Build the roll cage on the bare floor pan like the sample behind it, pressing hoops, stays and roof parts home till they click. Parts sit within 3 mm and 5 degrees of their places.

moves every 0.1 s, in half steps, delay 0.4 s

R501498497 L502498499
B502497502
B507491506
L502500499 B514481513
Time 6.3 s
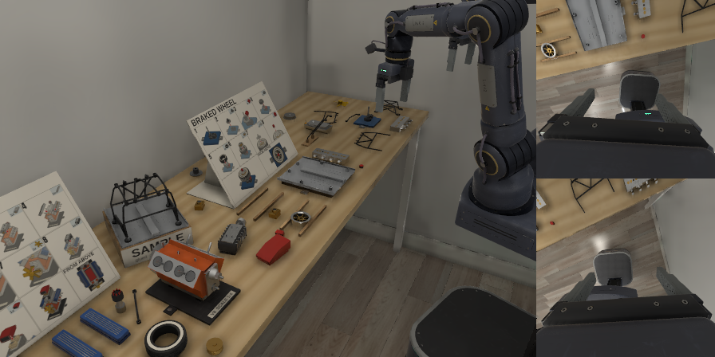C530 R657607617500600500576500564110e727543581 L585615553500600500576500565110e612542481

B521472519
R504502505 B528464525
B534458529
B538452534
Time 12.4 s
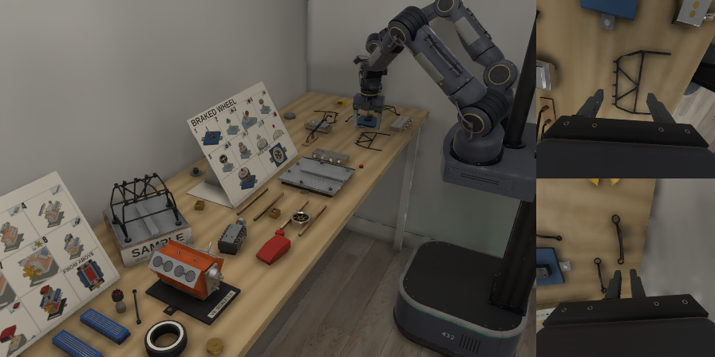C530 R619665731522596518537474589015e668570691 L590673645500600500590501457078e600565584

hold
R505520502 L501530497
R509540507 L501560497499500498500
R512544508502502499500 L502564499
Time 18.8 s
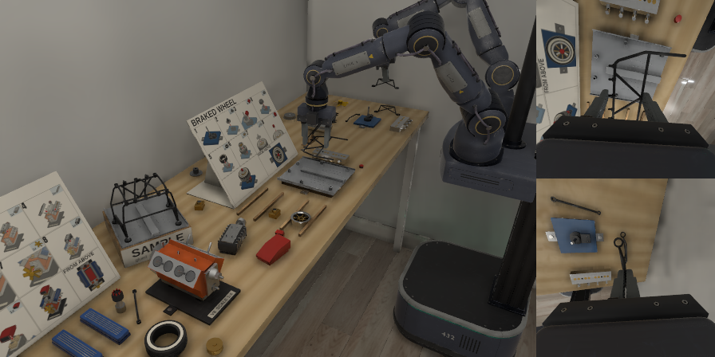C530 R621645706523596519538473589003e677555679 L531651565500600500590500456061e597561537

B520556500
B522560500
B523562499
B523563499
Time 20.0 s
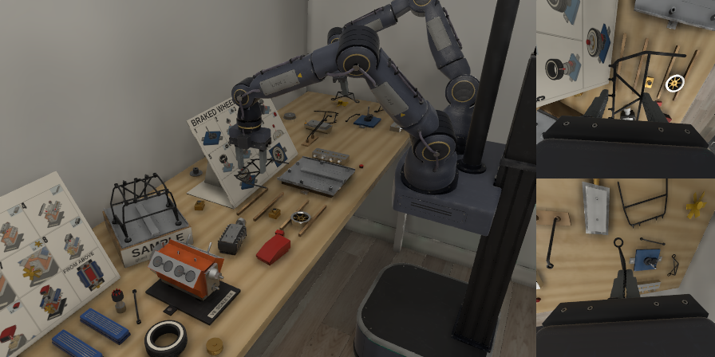C530 R569645665523595519538473588003e625555638 L478652525501600500590499456061e544561497

hold
hold
hold
hold
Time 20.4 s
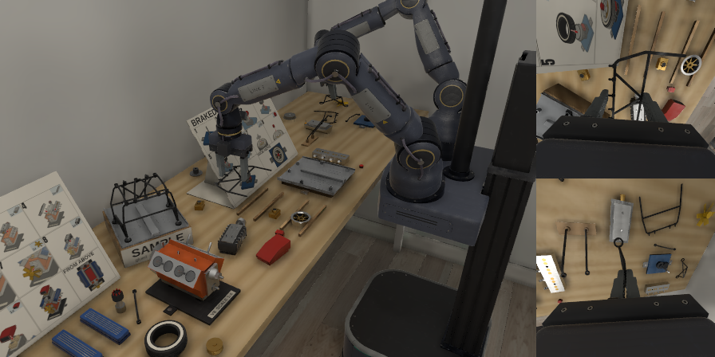C530 R558645657523595519538473588003e614555630 L467652517501600500590499456061e533561489

hold
hold
R500500470500502500500
R495500437
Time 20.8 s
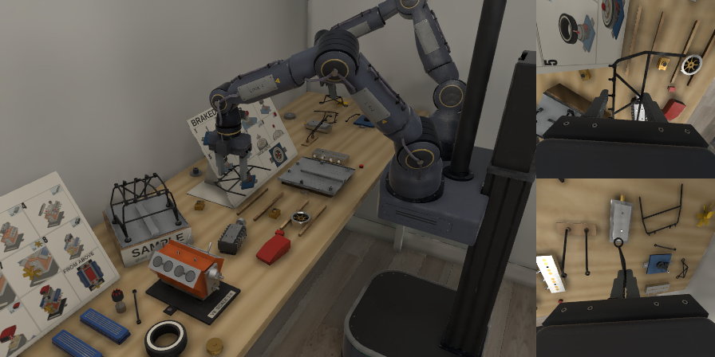C530 R558645657523596519539473588003e614555630 L467651517500600500590500456061e533561489

R492498412500504500500
R492498397498508501500
R491500391498510501500
R490500394498508501500
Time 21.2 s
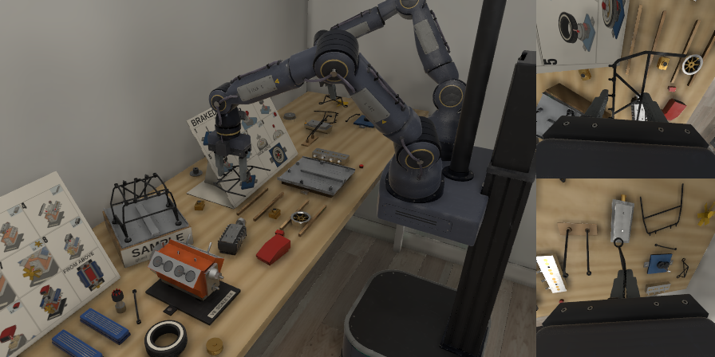C530 R558645655523596518539473588003e614555629 L467652517500600500590499456061e533561489

R489500392498508501500
R492500393496510502500
R491500391496512502500
R492502393498512501500
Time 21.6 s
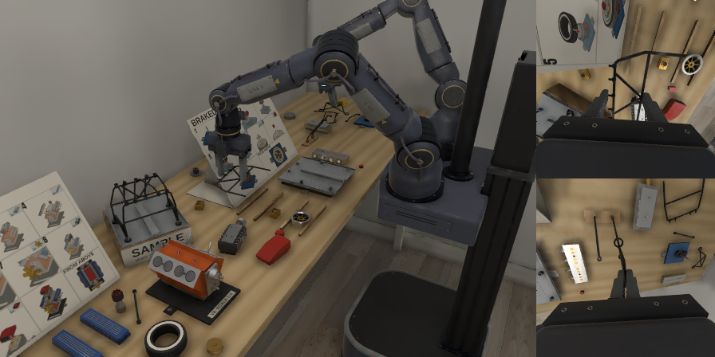C530 R556645634524596517543474586003e612552623 L467652517500600500590499456061e533561489

R492508393498510501500
R491514395498508501500
R491530400498508501500
R493546410498508501500
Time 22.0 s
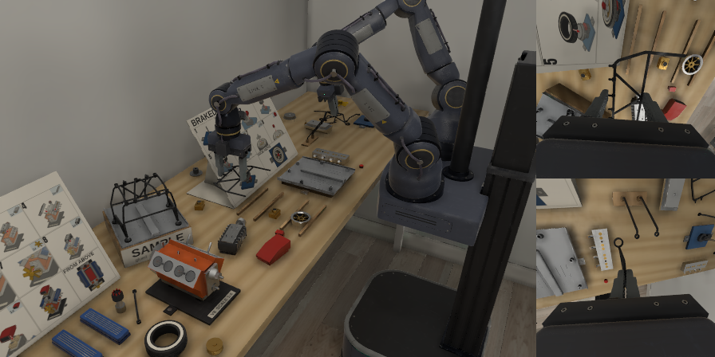C530 R553645612524596514550475583003e607551616 L467652517500600500590499456061e533561489

R496568432498508501500e448530474
R498582458
R499570483498502501500
R502550495
